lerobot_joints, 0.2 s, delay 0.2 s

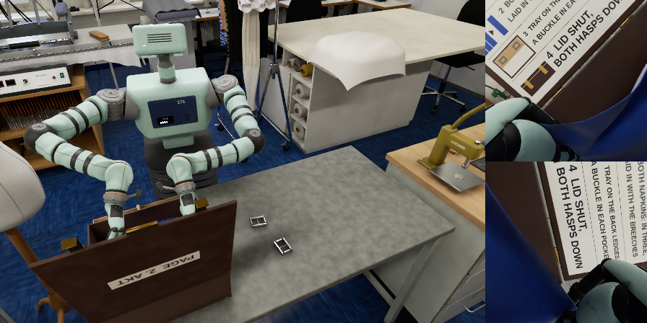R joints 89 62 -85 103 61 -85 79, 613 -251 214, 26 -49 -83, 96 22 17, 0, tips 7 38 103, 17 34 102, 3 42 107. L joints 78 23 -65 88 59 -105 117, 582 -20 169, 21 -1 -98, -97 -12 -21, 0, tips 9 -40 104, 18 -39 104, 3 -44 106. Torso joints 258. Base. Camera 1261 -24 935, -77 20 -61, 27 96 -2
{"right_j1.pos": 88.9, "right_j2.pos": 62.0, "right_j3.pos": -85.0, "right_j4.pos": 102.8, "right_j5.pos": 60.6, "right_j6.pos": -85.3, "right_j7.pos": 79.5, "right_grip.pos": 0, "right_thumb_x.pos": 6.8, "right_thumb_y.pos": 37.5, "right_thumb_z.pos": 103.3, "right_index_x.pos": 17.2, "right_index_y.pos": 33.9, "right_index_z.pos": 102.2, "right_middle_x.pos": 2.6, "right_middle_y.pos": 42.2, "right_middle_z.pos": 107.2, "left_j1.pos": 78.3, "left_j2.pos": 23.2, "left_j3.pos": -65.3, "left_j4.pos": 87.9, "left_j5.pos": 58.9, "left_j6.pos": -105.0, "left_j7.pos": 117.4, "left_grip.pos": 0, "left_thumb_x.pos": 9.2, "left_thumb_y.pos": -39.8, "left_thumb_z.pos": 104.0, "left_index_x.pos": 18.0, "left_index_y.pos": -39.2, "left_index_z.pos": 104.5, "left_middle_x.pos": 3.3, "left_middle_y.pos": -43.9, "left_middle_z.pos": 106.2, "t1.pos": 258.4, "forward.pos": 0.0, "left.pos": 0.0, "turn_left.pos": 0.0}

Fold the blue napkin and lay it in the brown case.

{"right_j1.pos": 87.2, "right_j2.pos": 59.3, "right_j3.pos": -85.5, "right_j4.pos": 99.0, "right_j5.pos": 60.8, "right_j6.pos": -84.7, "right_j7.pos": 79.5, "right_grip.pos": 0, "right_thumb_x.pos": 18.7, "right_thumb_y.pos": 72.5, "right_thumb_z.pos": 80.6, "right_index_x.pos": 13.4, "right_index_y.pos": 15.2, "right_index_z.pos": 89.7, "right_middle_x.pos": 5.3, "right_middle_y.pos": 25.1, "right_middle_z.pos": 96.5, "left_j1.pos": 77.7, "left_j2.pos": 21.6, "left_j3.pos": -65.9, "left_j4.pos": 82.0, "left_j5.pos": 58.5, "left_j6.pos": -100.2, "left_j7.pos": 113.0, "left_grip.pos": 0, "left_thumb_x.pos": 18.6, "left_thumb_y.pos": -75.7, "left_thumb_z.pos": 80.8, "left_index_x.pos": 13.8, "left_index_y.pos": -15.1, "left_index_z.pos": 89.5, "left_middle_x.pos": 4.4, "left_middle_y.pos": -28.3, "left_middle_z.pos": 97.4, "t1.pos": 258.4, "forward.pos": 0.0, "left.pos": -0.1, "turn_left.pos": 0.0}
